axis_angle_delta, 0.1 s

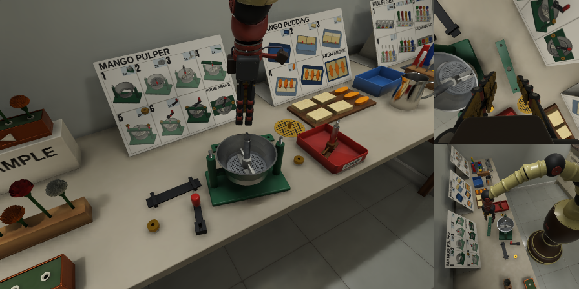R 760 -86 135, 8 1 -100, 90 -44 7, 48. Base. Camera 257 168 506, 72 -24 -65, -37 -93 -7

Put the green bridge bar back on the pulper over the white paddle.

position: 1.0 -0.3 -4.7; rotation: -0.09 0.21 0.97 10.0
base: 0.0 0.0 0.0
